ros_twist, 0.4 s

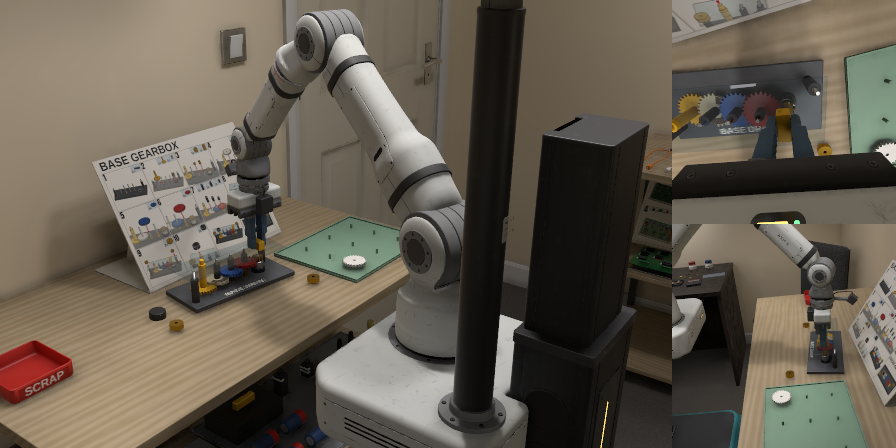R 623 -172 847, -1 0 -100, -15 -99 0, 15. Base. Camera -466 941 1511, 57 -73 -37, -79 -61 0

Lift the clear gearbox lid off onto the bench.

twist: {linear: {x: 0.000, y: -0.001, z: 0.076}, angular: {x: 0.00, y: 0.00, z: 0.00}}
gripper: {position: 0.000}
cmd_vel: {linear: {x: 0.000, y: 0.000}, angular: {z: 0.000}}
